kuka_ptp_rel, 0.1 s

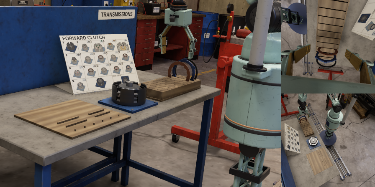R joints 13 31 137 -32 13 -72, 535 -154 183, 0 -12 -99, 100 0 0, 155. Torso joints 241. Camera -522 1673 535, 55 -79 -27, -81 -59 8

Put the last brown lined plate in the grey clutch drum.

PTP_REL {A1 1.84, A2 0.15, A3 -0.68, A4 6.91, A5 0.32, A6 -8.49}
